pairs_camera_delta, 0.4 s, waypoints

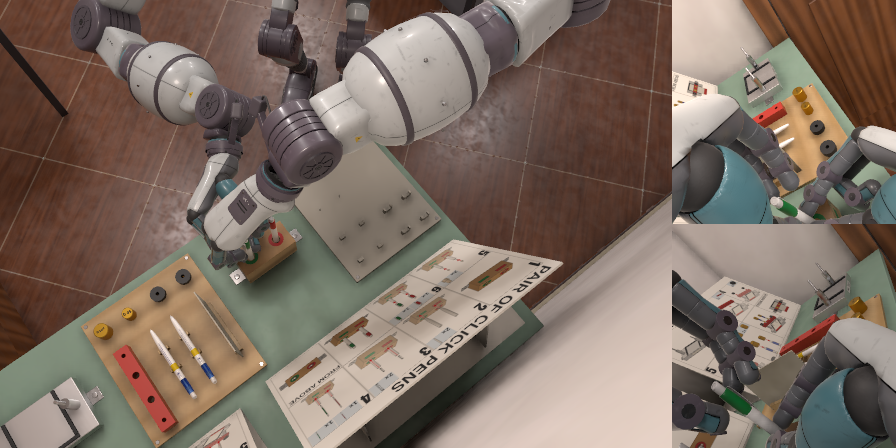R -156 41 1011, 59 81 -2, -80 57 -21, 0, tips 22 44 153, 24 69 155, 9 55 79. L -145 24 946, 0 33 94, 77 -61 21, 24, tips 21 -36 153, 33 -80 155, 9 -80 155. Base. Camera 1838, 0 -34 -94

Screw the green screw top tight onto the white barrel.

R: position x=+0 y=+0 z=+0 grip=+1 thumb thumb_x=+1 thumb_y=+7 thumb_z=-2 index index_x=+1 index_y=-7 index_z=-2 middle middle_x=+0 middle_y=+0 middle_z=+0 | L: position x=-2 y=-1 z=-1 rotation rx=-0.6 ry=-10.9 rz=-29.8 grip=+1 thumb thumb_x=+0 thumb_y=+0 thumb_z=+0 index index_x=+0 index_y=-1 index_z=+0 | base forward=+0 left=+0 turn_left=+0.0
